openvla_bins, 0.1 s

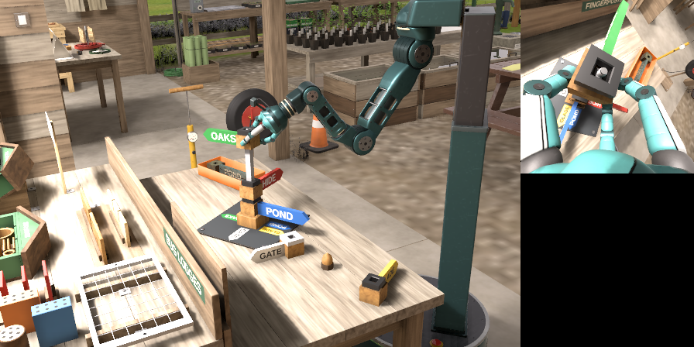R -18 -124 1820, -58 47 67, 58 -35 74, 48, tips 0 -59 155, 16 9 156, -17 10 156. Base. Camera 892, -5 -93 -38

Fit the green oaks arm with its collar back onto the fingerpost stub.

129 141 133 128 128 128 57 128 128 128 128 128 128 128 128 128 128 128 128
